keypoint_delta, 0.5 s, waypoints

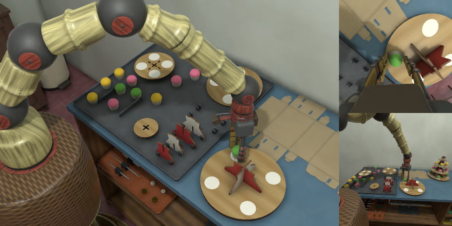R 157 1048 775, 0 100 0, 14 0 -99, 51. Base. Camera 1899, -5 74 67, 100 7 0

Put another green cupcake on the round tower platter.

R488448509501499501501499501 B500500500
